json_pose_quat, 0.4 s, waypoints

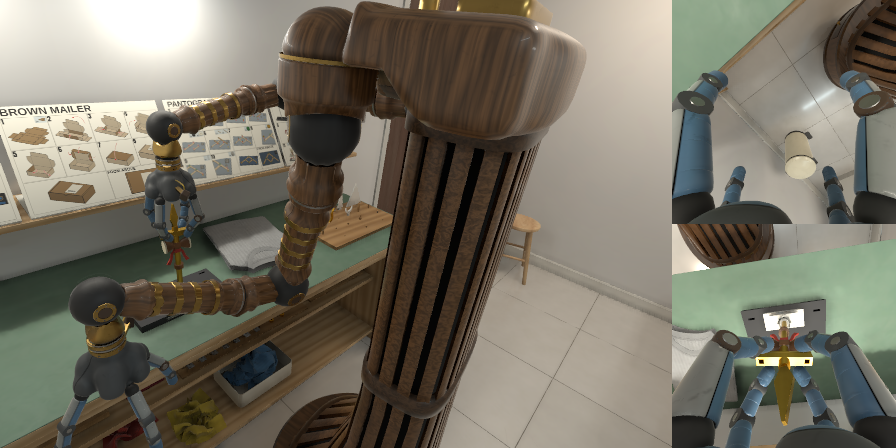R 570 223 264, -1 0 -100, 88 47 0, 47, tips 0 -33 179, 34 0 179, 0 33 179, -34 0 179. L 305 550 67, 0 0 -100, 0 -100 0, 195, tips 0 110 179, 110 0 179, 0 -110 179, -110 0 179. Base. Camera -283 774 791, 47 -76 -45, -82 -56 10
{"right": {"position": [0.570, 0.223, 0.264], "rotation": [0.002, -0.514, -0.857, 0.001], "gripper": 0.047, "thumb": [0.000, -0.033, 0.179], "index": [0.034, 0.000, 0.179], "middle": [0.000, 0.033, 0.179], "ring": [-0.034, 0.000, 0.179]}, "left": {"position": [0.305, 0.550, 0.067], "rotation": [0.000, -1.000, 0.000, 0.001], "gripper": 0.195, "thumb": [0.000, 0.110, 0.179], "index": [0.110, 0.000, 0.179], "middle": [0.000, -0.110, 0.179], "ring": [-0.110, 0.000, 0.179]}, "base": [0.000, 0.000, 0.000]}

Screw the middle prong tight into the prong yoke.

{"right": {"position": [0.570, 0.223, 0.263], "rotation": [0.002, -0.515, -0.857, 0.001], "gripper": 0.045, "thumb": [0.000, -0.031, 0.179], "index": [0.031, 0.000, 0.179], "middle": [0.000, 0.031, 0.179], "ring": [-0.031, 0.000, 0.179]}, "left": {"rotation": [0.001, -1.000, 0.000, 0.001]}}
